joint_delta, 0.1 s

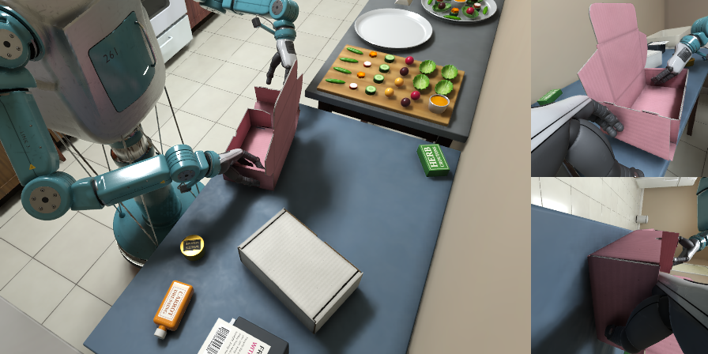R joints 27 33 -44 99 47 -34 -75, 526 -108 32, 76 3 -65, -6 100 -2, 5, tips 16 36 123, 22 56 125, 4 57 124. L joints 35 42 -28 92 83 -69 -10, 477 203 93, -28 -37 -88, -79 61 -1, 60, tips 15 -9 125, 20 -84 126, 4 -85 125. Torso joints 325. Base. Camera 783 -652 790, -25 57 -78, 94 33 -5

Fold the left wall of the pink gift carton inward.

R493496496486490520488495t500510497i499492497m500498499 L566462458488484453460501t500500500i501499500m500500500 B500500500
